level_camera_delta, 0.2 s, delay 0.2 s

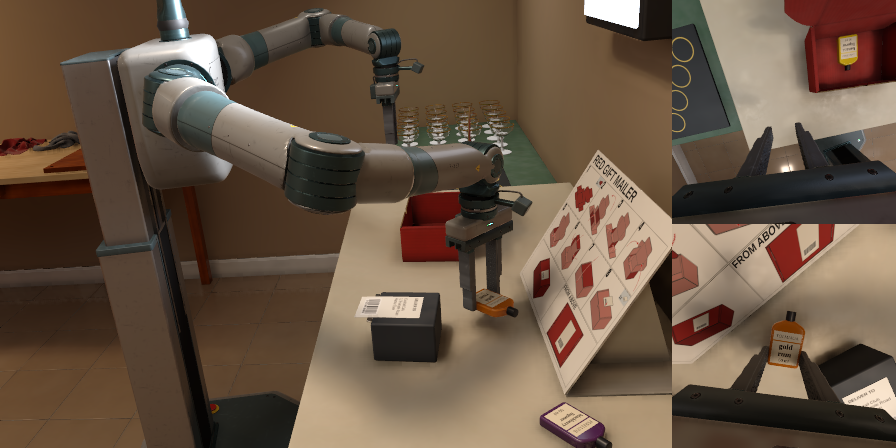R 211 581 1070, 0 100 0, -79 0 -61, 55. L 106 430 1704, 0 100 0, -20 0 -98, 41. Base. Camera 632, -4 36 93, 99 11 0

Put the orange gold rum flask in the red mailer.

R469422555500489501492 L500500500500500500500 B500500500
